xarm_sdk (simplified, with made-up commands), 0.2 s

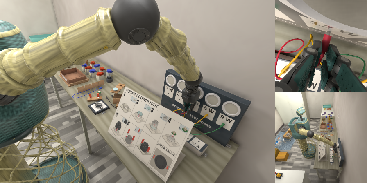R 864 -490 148, 23 2 -97, 9 -100 0, 11. Base. Camera 203 -853 685, 51 68 -53, 81 -58 4
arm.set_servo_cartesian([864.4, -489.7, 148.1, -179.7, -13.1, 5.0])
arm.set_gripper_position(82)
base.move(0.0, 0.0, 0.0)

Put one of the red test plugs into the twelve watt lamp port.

arm.set_servo_cartesian([867.6, -489.8, 149.4, -179.8, -14.0, 5.0])
arm.set_gripper_position(3)
